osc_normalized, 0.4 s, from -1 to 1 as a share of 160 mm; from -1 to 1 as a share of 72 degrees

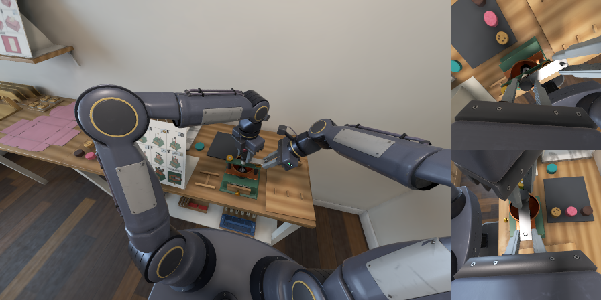R 414 -52 181, 0 57 -82, 100 0 0, 24. L 415 34 195, 0 0 -100, -60 -80 0, 35. Base. Camera 47 19 658, 63 16 -76, 24 -97 0

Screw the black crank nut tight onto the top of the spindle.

[0.000, 0.000, 0.000, 0.000, 0.000, 0.000, 0.62, 0.004, 0.000, -0.002, 0.001, -0.006, 0.682, 0.37, 0.000, 0.000, 0.000]
